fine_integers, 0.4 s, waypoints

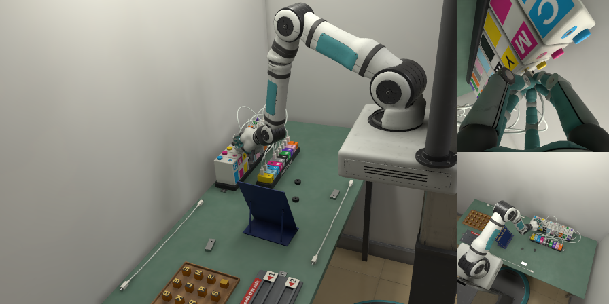R 669 -199 956, 77 -38 -51, 46 -22 86, 5, tips 0 -8 140, 12 -3 149, 8 8 143, -9 8 144, -12 -3 149. Base. Camera -82 1171 1775, 45 -76 -48, -88 -46 -10
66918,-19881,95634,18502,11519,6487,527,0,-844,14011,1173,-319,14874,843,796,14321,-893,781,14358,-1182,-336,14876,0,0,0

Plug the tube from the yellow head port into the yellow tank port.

66454,-19750,94209,18357,11404,6605,279,0,95,13396,-2334,719,11967,-859,-1168,12433,808,-1116,12559,2427,801,11879,-18,-26,1
